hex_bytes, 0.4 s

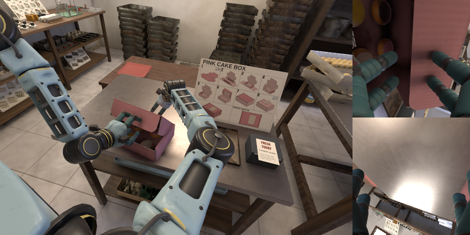R -31 500 663, -23 78 58, -50 42 -76, 112, tips 19 -66 131, 19 75 127, -19 66 131, -19 -66 131. L -124 452 456, 39 40 83, 14 -92 38, 41, tips 19 32 130, 19 -25 130, -19 -25 130, -19 29 130. Base. Camera 1447, 5 66 75, 100 -8 0

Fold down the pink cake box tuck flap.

8008008008008008000008008008008007AD82A8008008008008008008048227F19C88BA7F0AC38017FC80B80079B81B80079A81780086481B800800800
